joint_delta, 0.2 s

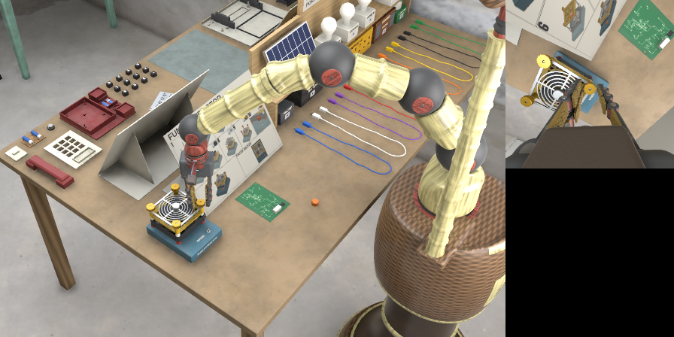R joints -33 37 26 66 0 50 88, 625 382 937, 0 0 -100, -82 -57 0, 32. Torso joints 274. Base. Camera -287 1284 2323, 44 -56 -70, -79 -62 0

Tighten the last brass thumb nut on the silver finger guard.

R501500500501504500237500 B500500500
